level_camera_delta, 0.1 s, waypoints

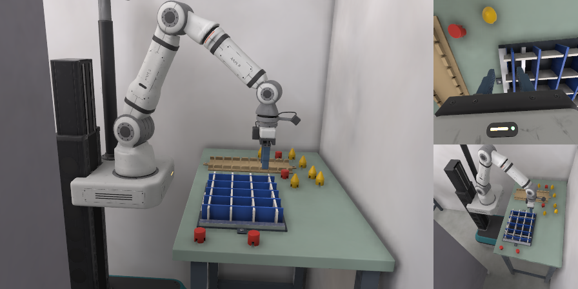R 162 368 1114, -1 100 0, -5 0 -100, 44. Camera 458, 1 27 96, 100 -2 0

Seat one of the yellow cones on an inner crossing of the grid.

R562501511501501499500
